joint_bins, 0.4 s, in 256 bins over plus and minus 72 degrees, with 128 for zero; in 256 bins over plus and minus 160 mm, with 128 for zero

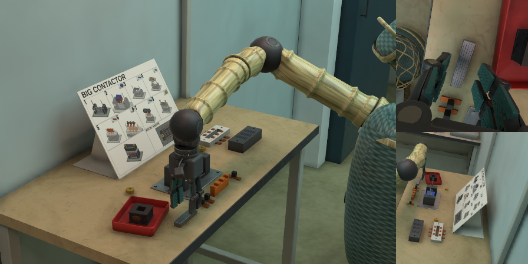R joints 116 -2 80 92 -63 -79 4, 580 308 58, 0 0 -100, 100 -9 0, 46. Torso joints 442. Camera -101 1670 937, 39 -83 -40, -90 -44 1

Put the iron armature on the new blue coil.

127 128 127 128 127 129 127 86 129
